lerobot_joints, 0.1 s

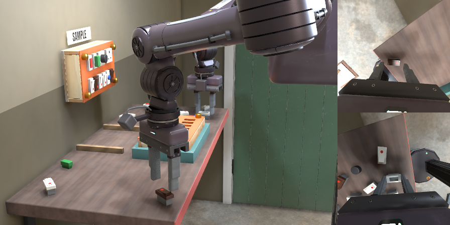R joints 108 63 -128 126 -68 -6 68, 353 -259 30, -1 0 -100, -99 16 1, 39. L joints 114 86 -127 128 -79 -7 2, 327 345 54, 0 0 -100, 78 -63 0, 54. Torso joints 750. Base. Camera 98 1119 432, 26 -92 -28, -96 -26 -3
{"right_j1.pos": 108.0, "right_j2.pos": 63.1, "right_j3.pos": -128.0, "right_j4.pos": 126.2, "right_j5.pos": -67.7, "right_j6.pos": -5.8, "right_j7.pos": 68.4, "right_grip.pos": 36, "left_j1.pos": 114.2, "left_j2.pos": 86.1, "left_j3.pos": -126.7, "left_j4.pos": 128.2, "left_j5.pos": -78.9, "left_j6.pos": -6.8, "left_j7.pos": 1.7, "left_grip.pos": 50, "t1.pos": 749.6, "forward.pos": 0.0, "left.pos": 0.0, "turn_left.pos": 0.0}

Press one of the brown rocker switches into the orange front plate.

{"right_j1.pos": 107.9, "right_j2.pos": 63.0, "right_j3.pos": -128.0, "right_j4.pos": 126.1, "right_j5.pos": -67.7, "right_j6.pos": -5.8, "right_j7.pos": 68.3, "right_grip.pos": 27, "left_j1.pos": 114.2, "left_j2.pos": 86.1, "left_j3.pos": -126.7, "left_j4.pos": 128.2, "left_j5.pos": -78.9, "left_j6.pos": -6.8, "left_j7.pos": 1.7, "left_grip.pos": 50, "t1.pos": 749.6, "forward.pos": 0.0, "left.pos": 0.0, "turn_left.pos": 0.0}
